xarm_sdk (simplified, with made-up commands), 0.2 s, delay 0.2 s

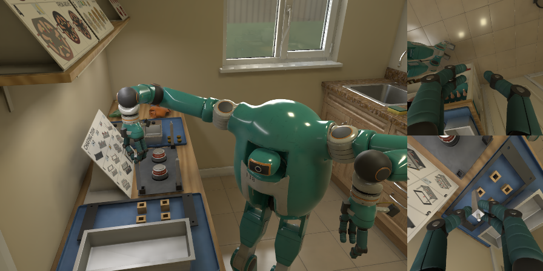R 409 -393 232, 1 0 -100, -2 100 0, 9, tips 0 -14 144, 12 13 146, -12 12 146. L 357 347 199, 0 1 -100, 89 47 0, 31, tips 0 25 145, 12 -24 147, -12 -24 147. Base. Camera 1014 376 775, -72 -54 -43, -59 80 -1
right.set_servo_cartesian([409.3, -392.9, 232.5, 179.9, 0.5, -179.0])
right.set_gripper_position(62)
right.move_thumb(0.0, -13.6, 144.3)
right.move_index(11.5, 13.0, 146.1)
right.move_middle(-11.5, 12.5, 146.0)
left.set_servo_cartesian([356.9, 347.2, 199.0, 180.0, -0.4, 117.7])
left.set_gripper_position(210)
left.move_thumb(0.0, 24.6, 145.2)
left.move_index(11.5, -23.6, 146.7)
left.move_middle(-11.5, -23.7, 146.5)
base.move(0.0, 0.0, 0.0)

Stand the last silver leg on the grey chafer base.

right.set_servo_cartesian([357.4, -445.7, 214.8, 179.9, 0.4, -179.5])
right.set_gripper_position(0)
right.move_thumb(0.0, -5.9, 141.2)
right.move_index(11.5, 6.8, 143.7)
right.move_middle(-11.5, 6.5, 143.8)
left.set_servo_cartesian([357.1, 347.2, 199.0, 179.9, -0.5, 117.7])
left.set_gripper_position(211)
left.move_thumb(0.0, 24.1, 145.1)
left.move_index(11.5, -23.7, 146.6)
left.move_middle(-11.5, -23.3, 146.8)
base.move(-0.1, -0.2, 0.0)
